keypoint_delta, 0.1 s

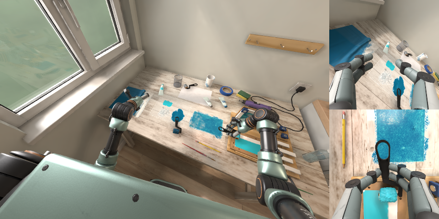R 421 661 329, -28 95 13, 37 -1 93, 13, tips 0 -14 145, 12 17 145, -12 16 146. L -142 492 484, 15 49 86, 89 -45 9, 50, tips 0 34 145, 12 -33 146, -12 -33 147. Base. Head 14 52. Camera 726, 0 79 61, 100 0 0

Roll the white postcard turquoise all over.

R507502498504500512494500488t500529483i500475488m500479492 L500500500504498501496502500t500501500i500499500m500500500 B500500500
